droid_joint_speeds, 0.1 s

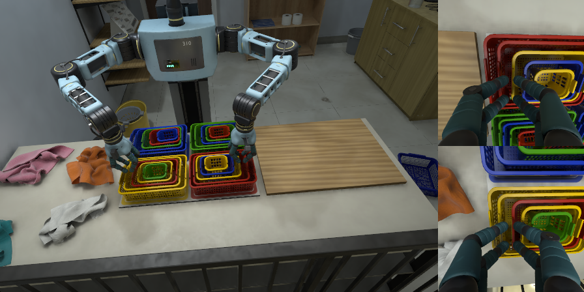R joints 89 42 -92 83 93 -85 -48, 541 -202 117, -1 7 -100, 1 100 7, 7, tips 19 -12 131, 19 11 131, -19 11 131, -19 -11 131. L joints 94 42 -99 84 -84 81 -49, 542 207 116, 1 -7 -100, 0 -100 7, 6, tips 19 11 131, 19 -11 131, -19 -11 131, -19 11 131. Torso joints 670. Base. Camera 1191 114 806, -72 2 -70, 7 100 -5

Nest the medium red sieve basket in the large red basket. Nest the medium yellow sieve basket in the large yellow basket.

[0.00, -0.04, 0.00, -0.04, 0.00, 0.00, 0.00, 0.93, 0.000, 0.000, 0.000, 0.000, 0.000, 0.000, 0.000, 0.000, 0.000, 0.000, 0.000, 0.000, -0.01, -0.01, 0.00, -0.02, 0.00, 0.00, -0.02, 0.94, 0.000, 0.000, 0.000, 0.000, 0.000, 0.000, 0.000, 0.000, 0.000, 0.000, 0.000, 0.000, 0.000, 0.000, 0.000, 0.00]
